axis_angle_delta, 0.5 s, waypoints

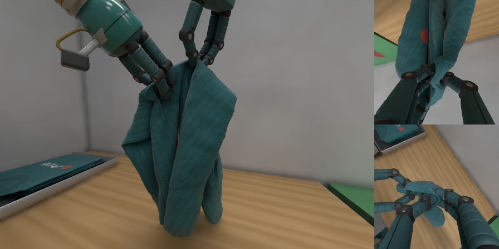R 489 -35 412, 47 21 -86, 61 -78 15, 0, tips 0 -7 145, 12 5 147, -12 5 146. L 470 32 351, 56 -54 -63, 73 68 7, 0, tips 0 9 146, 12 -4 147, -12 -3 147. Base. Head -2 6. Camera 200 -3 309, 99 -4 -10, -4 -100 0

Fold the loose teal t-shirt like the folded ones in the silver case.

right position: -0.2 -0.1 -0.3; rotation: 0.14 -0.35 0.93 6.9; thumb: 0.0 2.8 -1.8; index: 0.0 -2.4 -1.4; middle: 0.0 -2.3 -1.3
left position: 1.4 1.8 2.8; rotation: 0.58 -0.20 -0.79 15.3; thumb: 0.0 -3.1 -2.0; index: 0.0 2.6 -1.5; middle: 0.0 2.5 -1.5
base: 0.0 0.0 0.0
